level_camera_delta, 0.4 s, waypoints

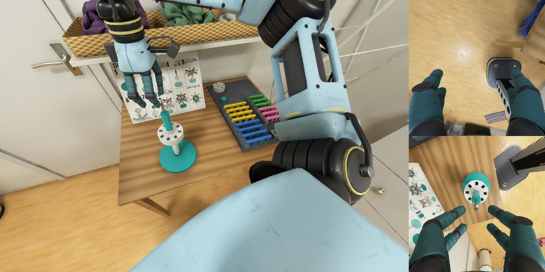R -139 232 299, 0 100 -1, 1 -1 -100, 37, tips 18 -26 131, 19 27 131, -19 26 131, -19 -26 131. L -483 336 -68, 0 100 0, 79 0 62, 112, tips 19 66 131, 19 -66 131, -19 -66 131, -19 66 131. Base. Head -38 54. Camera 572, 0 81 59, 100 0 0

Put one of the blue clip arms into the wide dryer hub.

R504487501500500500486t500506499i500493499m500493499r500506499 L500500500 B500500500
